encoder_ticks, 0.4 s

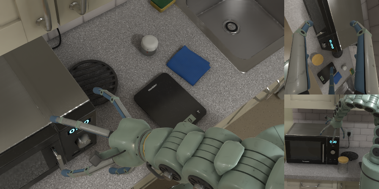R joints 19 1 -26 33 -120 -8 -93, 447 -243 366, 37 -52 -77, -78 -62 4, 182, tips 0 -100 192, 95 -31 192, 59 81 192, -59 81 192, -95 -31 192. Torso joints 345. Camera 514 20 1114, -25 -39 -89, -93 34 11
2267,2059,1755,2420,687,1956,993,182,0,-100,192,95,-31,192,59,81,192,-59,81,192,-95,-31,192,345

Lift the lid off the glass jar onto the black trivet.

2267,2059,1755,2420,687,1956,993,161,0,-85,196,73,-24,197,54,75,192,-46,62,197,-88,-28,192,345
